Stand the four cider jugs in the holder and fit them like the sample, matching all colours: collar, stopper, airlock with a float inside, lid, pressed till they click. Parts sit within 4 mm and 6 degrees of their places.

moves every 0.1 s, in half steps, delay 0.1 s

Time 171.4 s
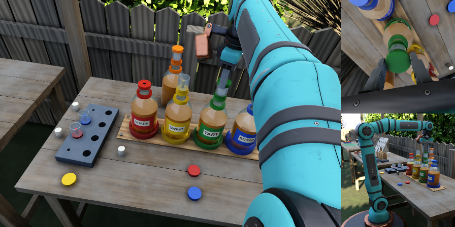C544 R552602394500600500453500411043

R500522500
R500526500
R500528500
hold
hold
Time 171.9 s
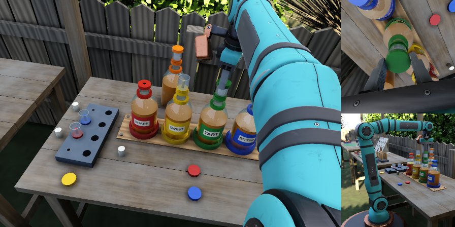C544 R552603394500600500453500411043

hold
R500510498
R498498498
R498494498
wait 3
R500494498500500500513
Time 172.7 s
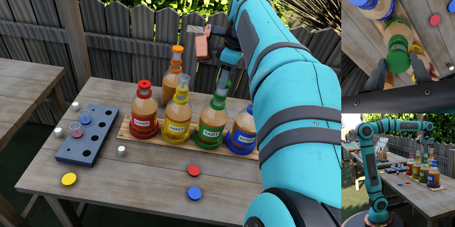C544 R552603394500600500453500411043

hold
hold
hold
R498496498
R494488497
R489478496
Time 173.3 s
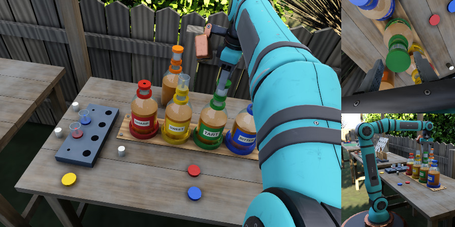C544 R552602394500600500453500411056

R469468494
R442464493
R408470491
R380480490
R360490488
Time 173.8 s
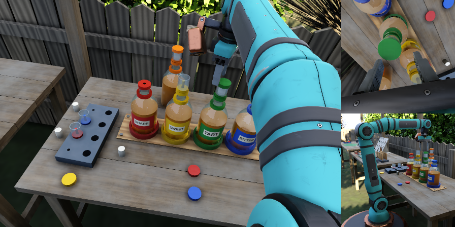C544 R542597394500600500453500412056

R352496486500500502494
R348504486
R348510486
R348522486
R350534486
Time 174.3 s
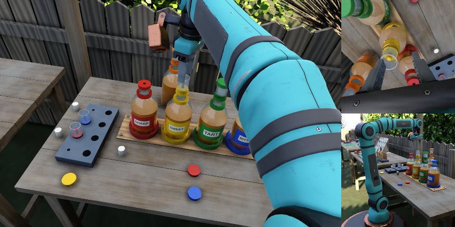C544 R513598392500600500453500412050

R354546487
R356556487
R360562488
R362568486
R364572487
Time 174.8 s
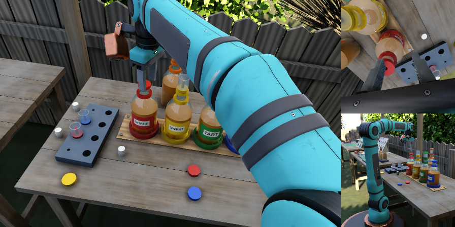C544 R485607390500600500453500412050

R366578487
R368582487
R370584488
R372586488
R372586488
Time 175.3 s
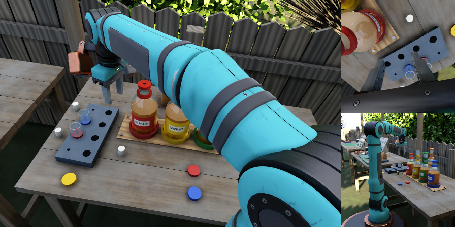C544 R459623388500600500453500411050

R372586488
R374586489
R386584489
R402580492
R428566493
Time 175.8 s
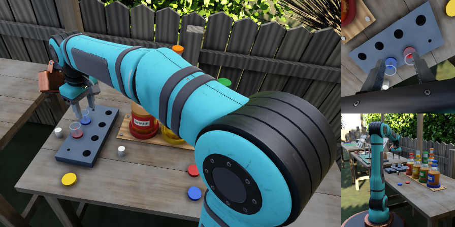C544 R437638386500600500453500411050

R454548495
R476528496
R490512498
hold
hold
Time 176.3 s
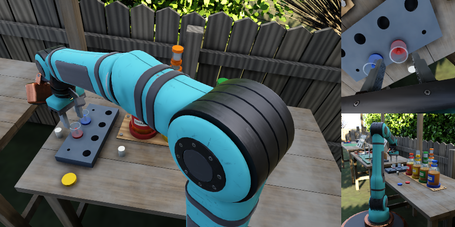C544 R427648385500600500453500411050

hold
hold
hold
hold
R504496499
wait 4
R503522496
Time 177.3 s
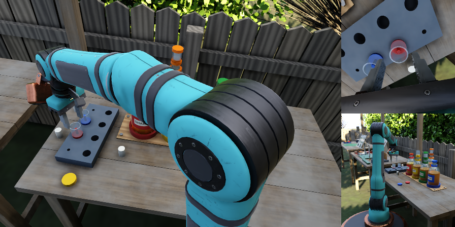C544 R427648385500600500453499411050

R501546496
R501566494
R501570496
R503558496
R502540498
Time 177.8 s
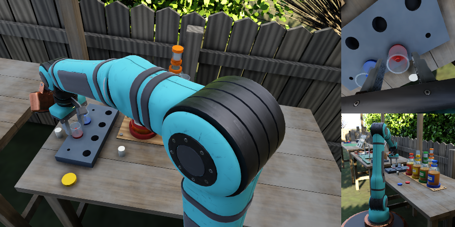C544 R427659385500600500453499411050

R502522498
hold
hold
R502498498502500500479
hold
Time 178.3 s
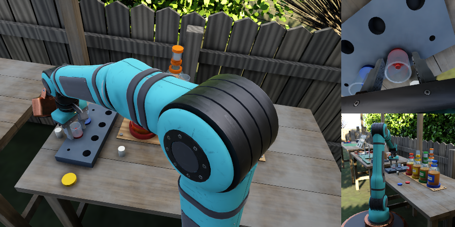C544 R427662385500600500453500411046

hold
hold
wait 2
R502482498
R502466498
R504434499
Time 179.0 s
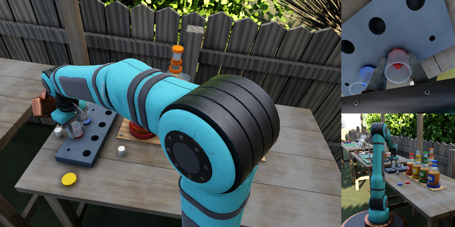C544 R427660385500600500453500411037

R506406501
R521386506
R539378511
R566382518
R589388525
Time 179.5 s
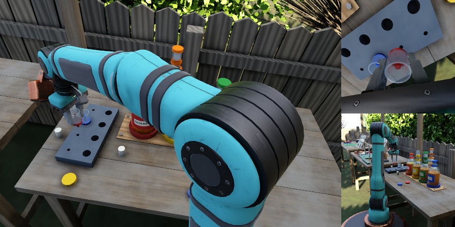C544 R432640386499600500453500411037

R606398530
R616400532
R620404535
R620406533
R622406535
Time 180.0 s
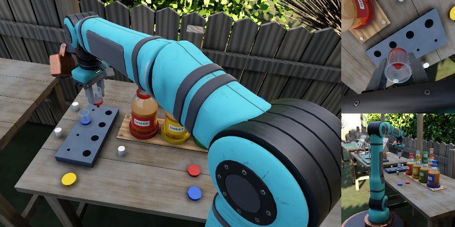C544 R453621393499600500453500411037

R622406535
R624410535
R622414535
R616432532
R602452529
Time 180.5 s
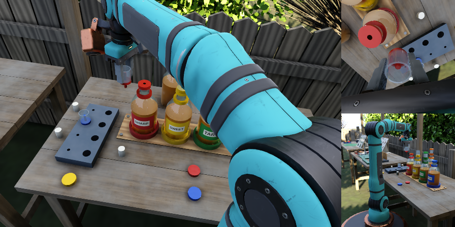C544 R474606399499600500454500411037

R579476521
R554494514
hold
R514502503
hold
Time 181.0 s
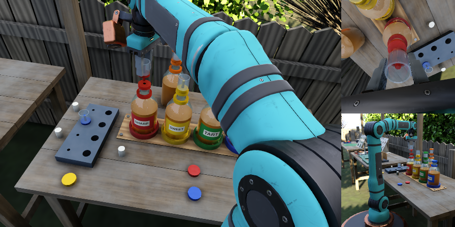C544 R487602403500600500453500411037

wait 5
R500498498
hold
hold
R500506498
R500514498
R500520498
R500522498
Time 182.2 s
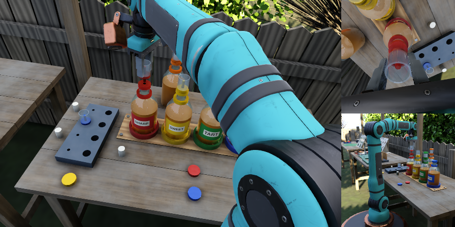C544 R487604403500600500453500411037

R500526498
R500534498
R500536498
R500534500
R500530498
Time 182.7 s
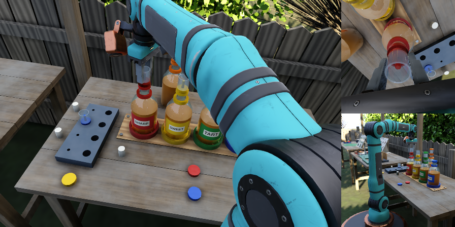C544 R487611403500600500453500411037

R500524500
R500522500
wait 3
R500508500
R500498498
R500494498
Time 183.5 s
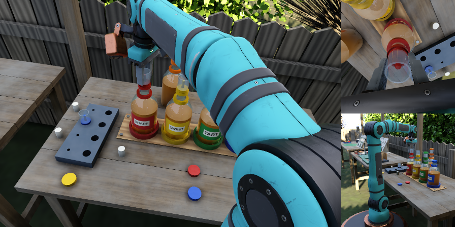C544 R487611403500600500453500411037

hold
hold
hold
R500494498500500500513
hold
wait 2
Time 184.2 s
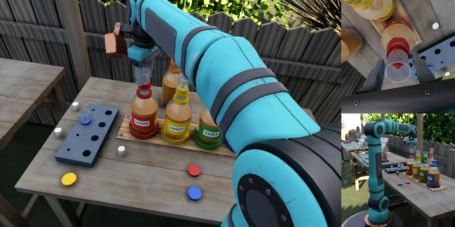C544 R487611403500600500453500411050

R500496498
R500484498
R498470498
R487456502
R472452507
R446468514
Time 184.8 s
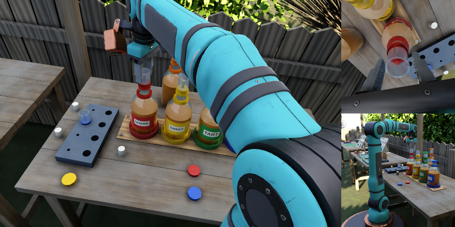C544 R486606403500600500454500411050

R425498522
R403534527
R392562531500500500490
R386580532
R384588533
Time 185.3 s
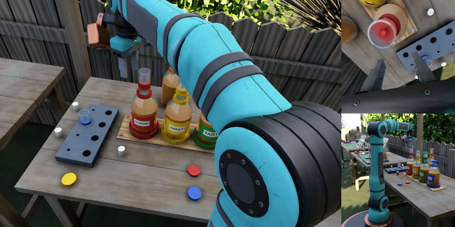C544 R472608407500600500453500412046

R384592533
R384592533
R384592531
R384592531
R384594531
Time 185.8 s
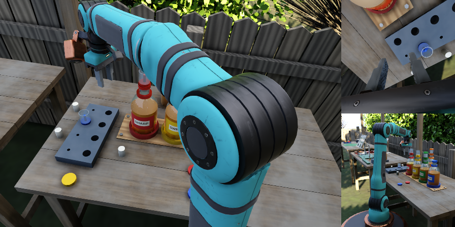C544 R447628415501600500453500411040

R384594533
R386592534
R388592532
R397588529
R410582524
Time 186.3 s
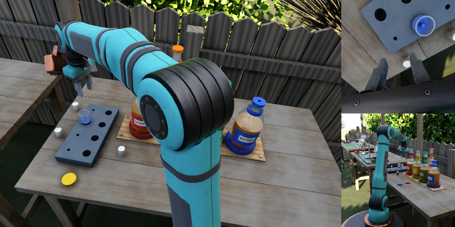C544 R424646422501600500453500411040

R435566518
R459550511
R478528506
R491512502
hold
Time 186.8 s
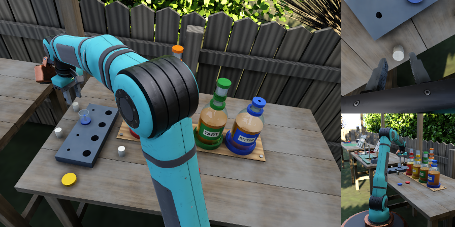C544 R413658425500600500454500411040

hold
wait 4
R504496499
hold
hold
hold
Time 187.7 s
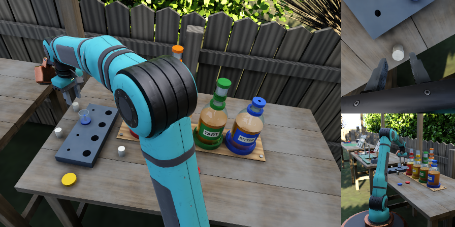C544 R413658425500600500453500411040

hold
R502514498
R502528498
R502534498
R502528498
hold
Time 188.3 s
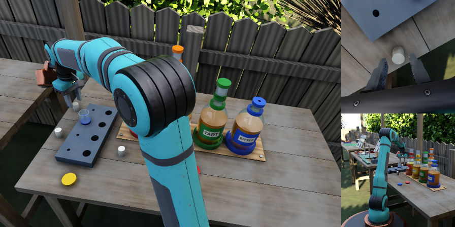C544 R413663425500600500453500411040

hold
hold
R500498500500500500480
hold
hold
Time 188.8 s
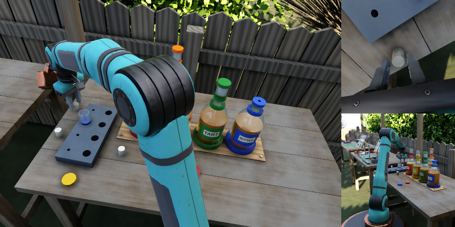C544 R413664425500600500453500411023

hold
hold
R502498498500500500496
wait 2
R505486497
R511472496
R524448492
R541428487
R561410481
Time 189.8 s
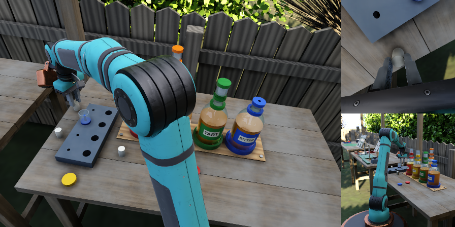C544 R415660425500600500453500411023

R576400476
R589392472
R595390471
R599392470
R599392470
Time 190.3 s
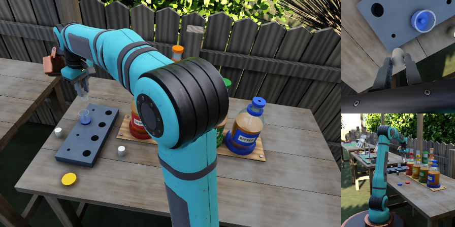C544 R430641420500600500454500411023

R599392470
R599392470
R600392468
R600392468
R600392468
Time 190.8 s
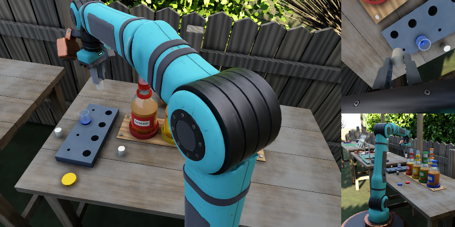C544 R449620414500600500454500411023

R599392470
R599392470
R599394470
R602400468
R604414467
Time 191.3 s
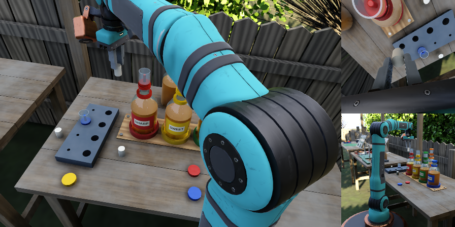C544 R466601409500600500453500411023

R600436468
R589460472
R567484478
R545500486
R524504490
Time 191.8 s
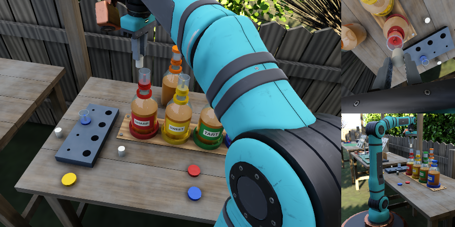C544 R485590404500600500453500411023

hold
R505500497
hold
hold
R502506498
R503512496
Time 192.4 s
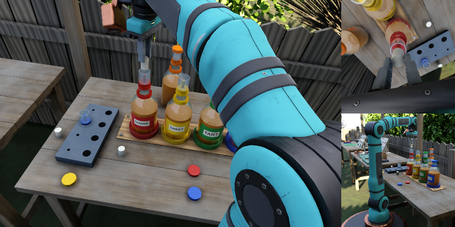C544 R488591403500600500453500411023

R503518496
R500518498
R500524498
R500530498
R500534498
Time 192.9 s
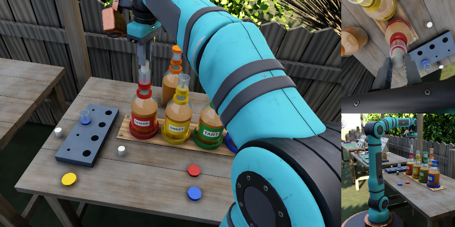C544 R488595403500600500453500411023

R500534498
R502528498
R502518498
R502508498
hold
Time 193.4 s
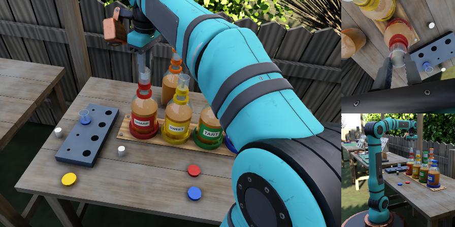C544 R488601403500600500453500411023

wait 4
R500498498
R499498496
hold
hold
hold
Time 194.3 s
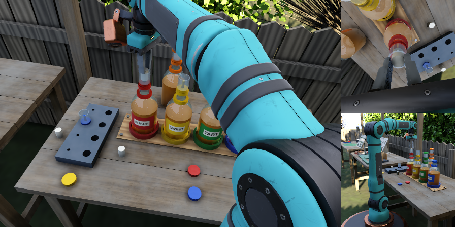C544 R487601403500600500454500411023

hold
R502498498500500500513
hold
hold
hold
R496494499
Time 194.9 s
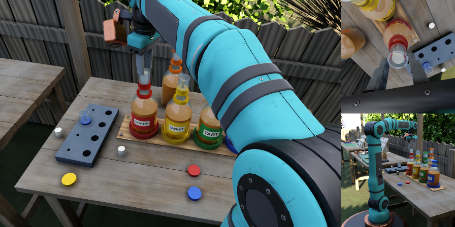C544 R488601403500600500454500411036

R488486498
R472480499
R448480496
R425494498
R403518496
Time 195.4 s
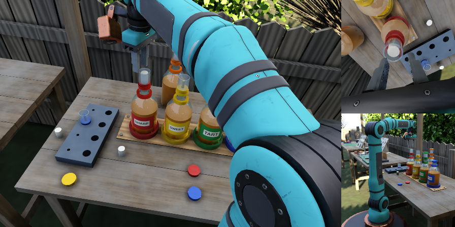C544 R483599403500600500453500411036

R395550497500500500514
R391576496
R395594495
R395604497
R397606497
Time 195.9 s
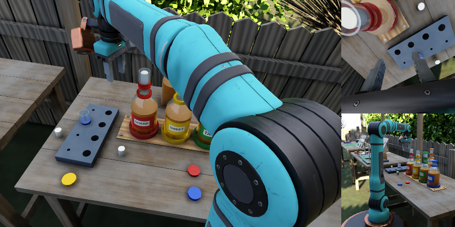C544 R460613402501600500454500411050

R397608495
R399608495
R399608495
R405606496
R415600496
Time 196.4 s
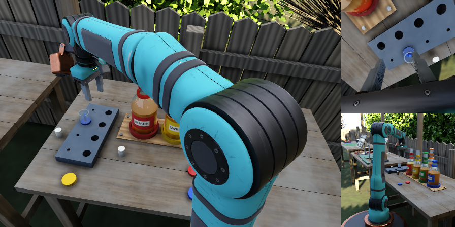C544 R440634402501600500454500411050

R434586496
R454566497
R472542499
hold
R496508497
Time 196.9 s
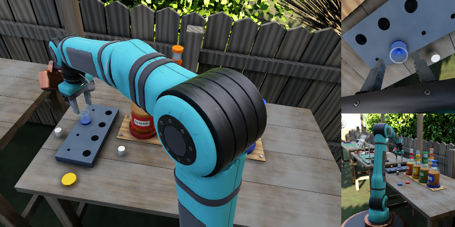C544 R430647402501600500453500411050

hold
hold
hold
hold
R502520498
R502544498
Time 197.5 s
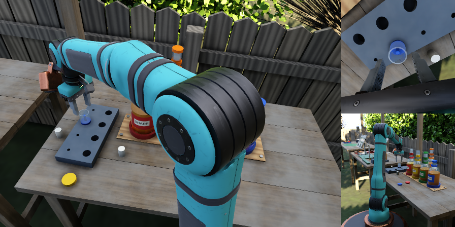C544 R430648402500600500454500411050

R502566500
R502570500
R502556498
R502540498
hold
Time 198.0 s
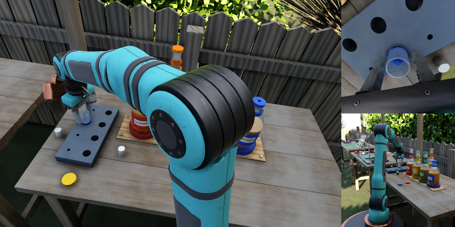C544 R430660402501600500454500411050

R502508498
hold
R502498498500500502479
hold
hold
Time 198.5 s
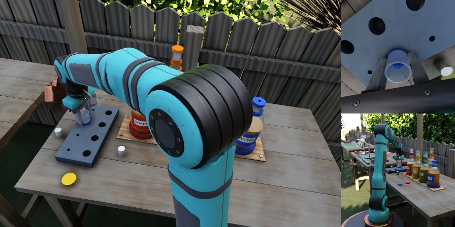C544 R430662402500600500454500411037

hold
hold
R502498498502500500490
hold
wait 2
R500484498
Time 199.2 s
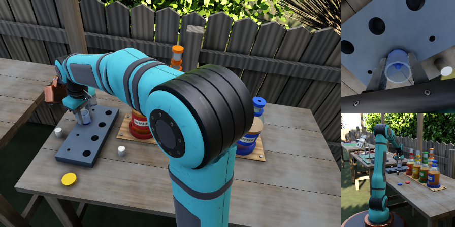C544 R430662402500600500454500411037

R502468498
R502436498
R509410496
R522392490
R541386479
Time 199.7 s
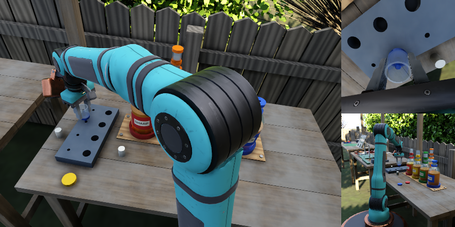C544 R431650401500600500454500411037

R565392467
R588400455
R605412449
R614418444
R621422443
